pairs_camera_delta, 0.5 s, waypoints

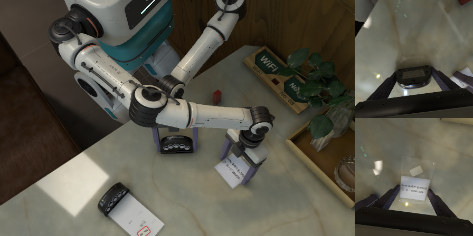R 180 160 1267, -14 59 79, 59 69 -41, 95. L -2 93 1311, 6 68 73, 100 -3 -6, 108. Base. Camera 1216, -6 -47 -88

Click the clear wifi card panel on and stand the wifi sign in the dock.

R: position x=+4 y=-25 z=-23 rotation rx=-0.9 ry=+4.8 rz=+7.1 grip=-10 | L: position x=+12 y=-18 z=-15 rotation rx=-0.9 ry=-2.3 rz=-8.5 grip=-10 | base forward=+0 left=+0 turn_left=+0.0
